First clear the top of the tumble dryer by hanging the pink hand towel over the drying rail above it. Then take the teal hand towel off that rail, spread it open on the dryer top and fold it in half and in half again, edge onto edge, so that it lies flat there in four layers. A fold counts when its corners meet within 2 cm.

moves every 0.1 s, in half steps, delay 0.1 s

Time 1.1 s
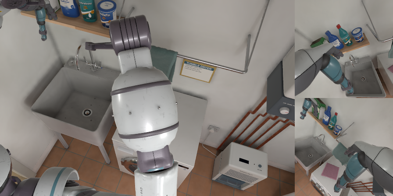C556 R487636375501600500504500600119t521486652i530630654m506630655e508647259 L393656450500600500496500400119t521513652i530370654m506370654e300653379

hold
R503512502t500503501i500497501m500496500
R508530507502502501500t500507501i500493501m500493500
R515554511502504501500t500510501i500490501m500490500
R521572512504504500500t500511500i500490500m500489500
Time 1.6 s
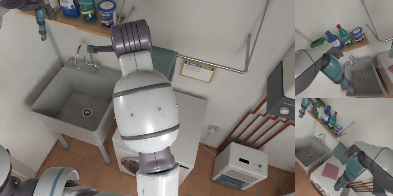C556 R487640376501600501505499600112t521492653i530624655m506625654e509649259 L393656450500600500496500400119t521513652i530370654m506370654e300653379

R526588515504504500500t500510500i500490500m500489500
R529600519504504500500t500510500i500490500m500489500e542558487
R530606524504504500500t500511500i500490500m500489500
R529604526503504499500t500511500i500490500m500489500
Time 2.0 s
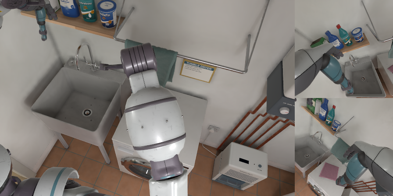C556 R493659380501600503508496600086t522505653i530610655m506611654e517660256 L394656450500600500496500400119t521513652i530370654m506370654e300653379

R530604528503504499500t500511500i500489500m500489500
R532602532503506499500t500511500i500489500m500489500e535558504
R535602536t500510500i500489500m500489500e531552506
R535602536502504501500t500509500i500489500m500489500e528550507
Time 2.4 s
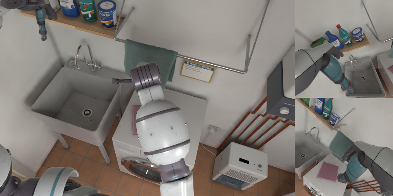C556 R500682386501600506511494599058t521518653i530597655m506597655e526673256 L393656450500600500496500400119t521513652i530370654m506370654e300653379

R535600536503504499500t500509500i500494500m500494500
R534602533501504498500t500508500i500494500m500495500
R533600535t500501500m500498500
R535600536501504498500t501508498i500490498m500494499
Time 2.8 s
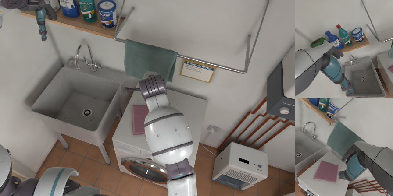C556 R507703394501600507514493599039t521528653i530587655m506588655e532684258 L393656450500600500496500400119t521513652i530370654m506370654e300653379

R535602536t500501500i500499500m500498500
R535602536503502499500t500502500i500498500m500499500
R535600536503504499500t500507499i500496499m500498499
R536600534t500499500i500501500m499500500
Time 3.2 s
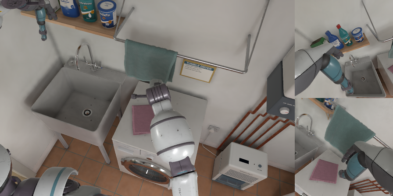C556 R515725402501600508515492599033t522531653i530583655m506585654e536693261 L393656450500600500496500400119t521513652i530370654m506370654e300653379

R536602534501504498500t500499500i500503500m500501500
R538602535503504499500
R537602537503504499500
R535600536
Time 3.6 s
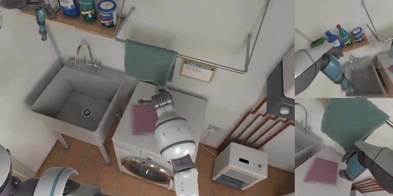C556 R522746409501600508518492598033t522532653i530585654m506585654e538698265 L393656450500600500496500400119t521513652i530370654m506370654e300653379

R535600536501504498500
R536600539504504498500
R534600542504504498500
R533598547501506498500
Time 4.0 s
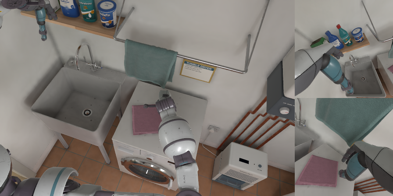C556 R530768417502600510520490597033t522532653i530585654m506586654e541705272 L393656450500600500496500400119t521513652i530370654m506370654e300653379

R530598552
R527596557500504500500
R527592561500504500500
R525590565498504499500
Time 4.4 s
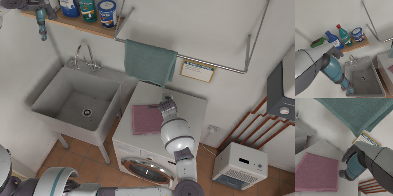C556 R536789428501600509523491597033t522531653i530585654m506586654e544721283 L393656450500600500496500400119t521513652i530370654m506370654e300653379

R521588567498504499500
R519586571498504499500
R519582575498504499500
R518582577498504499500
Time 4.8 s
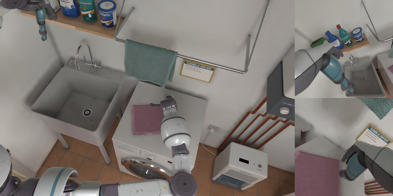C556 R540807442501600507525493597033t522531653i530585654m506586654e543744297 L393656450500600500496500400119t521513652i530370654m506370654e300653379

R519580575498506499500
R519578573
R516568564499504497500
R513558554498504499500
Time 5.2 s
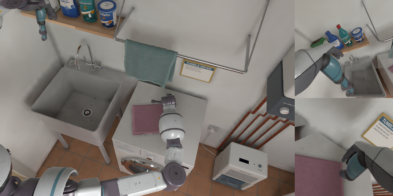C556 R544825458501600505528495596033t522531653i530585654m506586654e535764314 L393656450500600500496500400119t521514652i530370654m506370654e300653379

R511542541e473528547
R509530528501504498500e482516531
R507514516
R501508505
